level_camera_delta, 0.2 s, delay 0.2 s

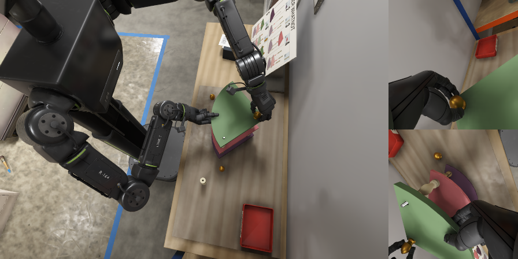R 24 707 306, 99 -2 14, 2 100 1, 7, tips 13 30 104, 19 49 105, 6 49 105, -9 36 47, -18 35 42. L 173 679 295, 0 100 2, -64 -2 77, 20, tips 13 -24 104, 20 -56 105, 5 -56 105, -9 -34 52, -17 -33 47. Base. Camera 941, -8 94 34, 100 8 0

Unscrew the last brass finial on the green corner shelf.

R500500500500500500493t502520491i499491496m499492496r500500500l500500500 L503499499499389499485t501488497i499504499m500505498r500500497l500499497 B500500500
